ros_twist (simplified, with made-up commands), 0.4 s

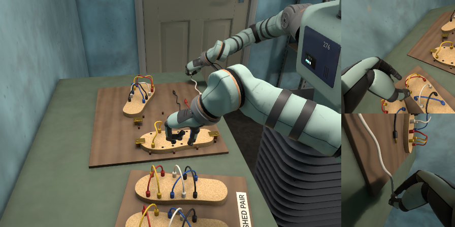R 415 -425 45, 2 -64 -77, 100 4 -1, 1, tips 13 30 104, 13 49 105, 5 38 53. L 564 249 209, -8 -19 -98, -96 27 2, 15, tips 12 -20 105, 13 -58 105, 5 -37 62. Base. Camera 650 759 632, -10 -82 -56, -99 12 0

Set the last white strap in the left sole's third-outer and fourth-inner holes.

right_twist: {linear: {x: 0.001, y: 0.003, z: 0.029}, angular: {x: 0.00, y: 0.00, z: 0.00}}
right_gripper: {position: 0.000}
right_thumb: {thumb_x: 0.000, thumb_y: 0.000, thumb_z: 0.000}
right_index: {index_x: 0.000, index_y: 0.000, index_z: 0.000}
right_middle: {middle_x: 0.000, middle_y: 0.000, middle_z: 0.000}
left_twist: {linear: {x: 0.000, y: 0.000, z: 0.000}, angular: {x: 0.00, y: 0.00, z: 0.00}}
left_gripper: {position: 0.015}
left_thumb: {thumb_x: 0.000, thumb_y: 0.000, thumb_z: 0.000}
left_index: {index_x: 0.000, index_y: 0.000, index_z: 0.000}
left_middle: {middle_x: 0.000, middle_y: 0.000, middle_z: 0.000}
cmd_vel: {linear: {x: 0.000, y: 0.000}, angular: {z: 0.000}}
